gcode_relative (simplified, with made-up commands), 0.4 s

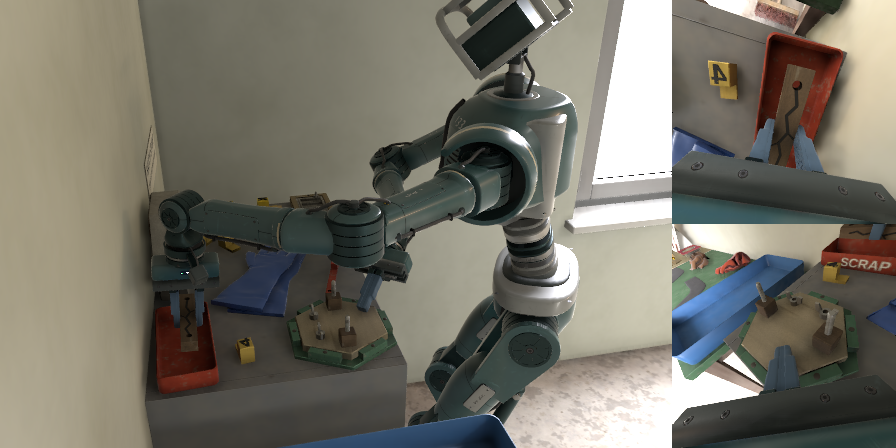R 244 309 39, 13 83 -55, 99 -15 0, 0. L 514 497 70, 6 5 -100, 84 54 7, 27. Base. Camera -54 1307 716, 30 -85 -44, -94 -33 -1

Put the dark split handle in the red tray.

T2 G91 G1 X5.4 Y4.4 Z-41.8 A0.0 B-0.2 C0.1 S0.0
